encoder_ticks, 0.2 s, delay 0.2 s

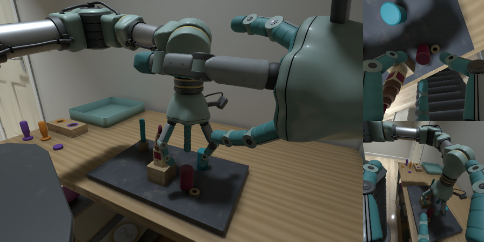R joints 39 26 3 123 -95 100 -127, 381 -102 313, -5 100 -7, 97 4 -25, 142, tips 0 -82 147, 71 41 147, -71 41 147. L joints 102 20 -101 100 -110 98 -22, 477 47 107, 0 0 -100, 33 -94 0, 63, tips 0 39 146, 35 -20 147, -34 -20 147. Torso joints 293. Camera 211 -262 350, 58 73 -36, 78 -62 1
2492,2349,2080,3445,965,3184,607,142,0,-82,147,71,41,147,-71,41,147,3203,2271,900,3183,793,3160,1797,63,0,39,146,35,-20,147,-34,-20,147,293

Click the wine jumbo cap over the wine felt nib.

2492,2349,2079,3445,965,3184,606,142,0,-82,147,71,41,147,-71,41,147,3193,2271,895,3184,785,3151,1802,55,0,35,146,30,-18,147,-30,-18,147,293
